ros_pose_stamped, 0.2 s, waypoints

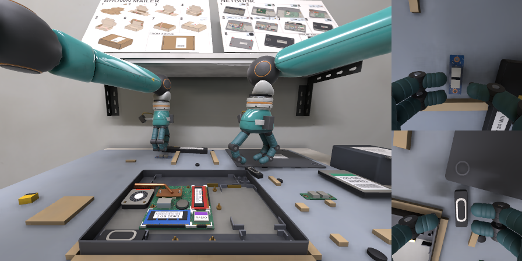R 533 -154 839, 4 4 -100, 28 -96 -2, 36, tips 0 -30 129, 12 24 131, -12 24 131. L 667 122 837, 0 0 -100, 100 -7 0, 22, tips 0 20 130, 12 -19 131, -12 -19 131. Base. Head 0 8. Camera 190 0 977, 99 0 -14, 0 -100 0
right_pose: {position: {x: 0.5331, y: -0.1541, z: 0.8388}, orientation: {x: -0.989, y: -0.142, z: -0.025, w: 0.016}}
right_gripper: {position: 0.0363}
right_thumb: {thumb_x: 0.0000, thumb_y: -0.0295, thumb_z: 0.1293}
right_index: {index_x: 0.0115, index_y: 0.0239, index_z: 0.1306}
right_middle: {middle_x: -0.0115, middle_y: 0.0239, middle_z: 0.1307}
left_pose: {position: {x: 0.6666, y: 0.1219, z: 0.8370}, orientation: {x: 0.732, y: 0.681, z: -0.001, w: 0.002}}
left_gripper: {position: 0.0220}
left_thumb: {thumb_x: 0.0000, thumb_y: 0.0201, thumb_z: 0.1296}
left_index: {index_x: 0.0115, index_y: -0.0191, index_z: 0.1308}
left_middle: {middle_x: -0.0115, middle_y: -0.0189, middle_z: 0.1307}
base: {forward: 0.0000, left: 0.0000, turn_left: 0.000}
head: {pan: -0.002, tilt: 0.138}

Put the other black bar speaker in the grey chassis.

right_pose: {position: {x: 0.5382, y: -0.1581, z: 0.8394}, orientation: {x: -0.989, y: -0.145, z: -0.002, w: -0.002}}
right_gripper: {position: 0.0290}
right_thumb: {thumb_x: 0.0000, thumb_y: -0.0234, thumb_z: 0.1293}
right_index: {index_x: 0.0115, index_y: 0.0222, index_z: 0.1303}
right_middle: {middle_x: -0.0115, middle_y: 0.0212, middle_z: 0.1307}
left_pose: {position: {x: 0.6661, y: 0.1215, z: 0.8381}, orientation: {x: 0.735, y: 0.678, z: -0.003, w: -0.001}}
left_gripper: {position: 0.0225}
left_thumb: {thumb_x: 0.0000, thumb_y: 0.0206, thumb_z: 0.1297}
left_index: {index_x: 0.0115, index_y: -0.0194, index_z: 0.1309}
left_middle: {middle_x: -0.0115, middle_y: -0.0186, middle_z: 0.1309}
base: {forward: -0.0001, left: 0.0003, turn_left: 0.000}
